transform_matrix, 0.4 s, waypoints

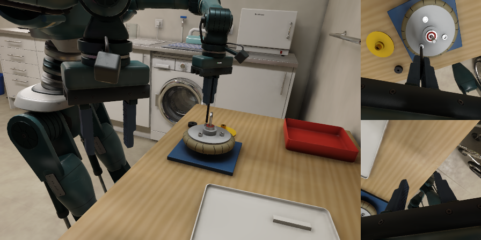R 307 -410 182, 0 0 -100, -77 -64 1, 49. L 436 -40 154, -1 -1 -100, -71 -71 1, 5. Base. Camera 463 -737 371, -14 91 -38, 98 17 6
right matrix: 0.636 -0.772 -0.004 0.307 -0.772 -0.636 -0.003 -0.410 -0.001 0.005 -1.000 0.182; gripper: 0.049
left matrix: 0.709 -0.706 -0.007 0.436 -0.706 -0.709 -0.007 -0.040 0.000 0.010 -1.000 0.154; gripper: 0.005
base: 0.000 0.000 0.000

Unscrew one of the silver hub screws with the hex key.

left matrix: 0.710 -0.704 -0.007 0.436 -0.704 -0.710 -0.008 -0.040 0.001 0.010 -1.000 0.148; gripper: 0.000
